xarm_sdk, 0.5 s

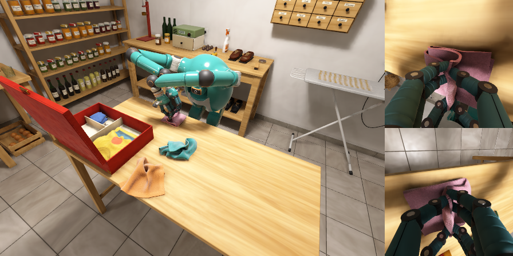R 417 -3 50, 8 43 -90, -2 90 43, 0, tips 0 -9 145, 12 4 147, -12 3 146. L 496 0 50, -8 42 -90, -4 -91 -42, 0, tips 0 9 145, 12 -6 147, -12 -4 145. Base. Camera 1244 566 714, -68 -37 -63, -51 86 5
right.set_servo_cartesian([416.6, -3.2, 50.2, 154.6, 4.7, 179.3])
right.set_gripper_position(0)
right.move_thumb(0.0, -8.8, 145.2)
right.move_index(11.5, 3.6, 146.9)
right.move_middle(-11.5, 2.9, 146.1)
left.set_servo_cartesian([496.4, 0.2, 50.0, -155.0, 5.2, 0.2])
left.set_gripper_position(0)
left.move_thumb(0.0, 8.8, 144.5)
left.move_index(11.5, -5.6, 147.0)
left.move_middle(-11.5, -3.7, 145.3)
base.move(0.0, 0.0, 0.0)

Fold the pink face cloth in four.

right.set_servo_cartesian([416.5, -16.1, 41.3, 151.5, 4.7, 179.5])
right.move_thumb(0.0, 17.6, 129.4)
right.move_index(11.5, -18.5, 134.6)
right.move_middle(-11.5, -16.8, 134.6)
left.set_servo_cartesian([496.4, -12.7, 41.4, -151.6, 5.3, -0.3])
left.move_thumb(0.0, -15.9, 129.0)
left.move_index(11.5, 15.9, 134.4)
left.move_middle(-11.5, 13.8, 135.0)
base.move(-0.1, 0.1, 0.0)
